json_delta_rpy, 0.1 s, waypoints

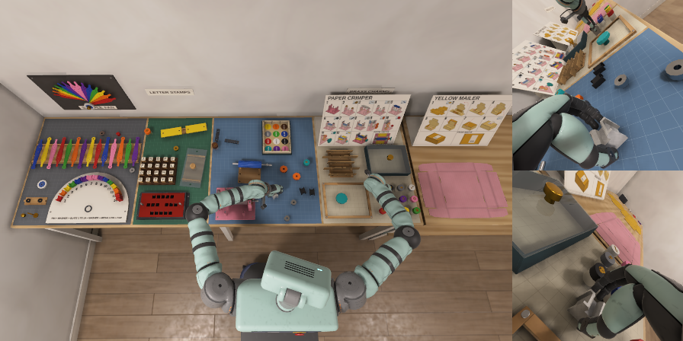R 540 -536 33, 0 0 -100, 3 -100 0, 37, tips 12 15 105, 20 65 106, 6 64 106. L 527 2 33, 0 0 -100, -44 90 0, 37, tips 13 -14 104, 20 -64 105, 6 -64 106. Base. Camera 111 99 1420, 37 0 -93, 0 -100 0

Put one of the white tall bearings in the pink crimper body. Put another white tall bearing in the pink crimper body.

{"right": {"position": {"x": -0.4, "y": 0.1, "z": -3.5}, "rotation": {"roll": 0.0, "pitch": -0.2, "yaw": 0.0}, "thumb": {"thumb_x": 0.1, "thumb_y": 0.3, "thumb_z": 0.0}, "index": {"index_x": 0.0, "index_y": 0.1, "index_z": 0.0}, "middle": {"middle_x": 0.0, "middle_y": -0.5, "middle_z": 0.0}}, "left": {"position": {"x": 0.1, "y": 0.3, "z": -3.3}, "rotation": {"roll": 0.0, "pitch": -0.1, "yaw": 0.0}, "thumb": {"thumb_x": 0.2, "thumb_y": -0.1, "thumb_z": 0.0}, "index": {"index_x": -0.1, "index_y": 0.1, "index_z": 0.7}, "middle": {"middle_x": 0.2, "middle_y": 0.0, "middle_z": 0.1}}}
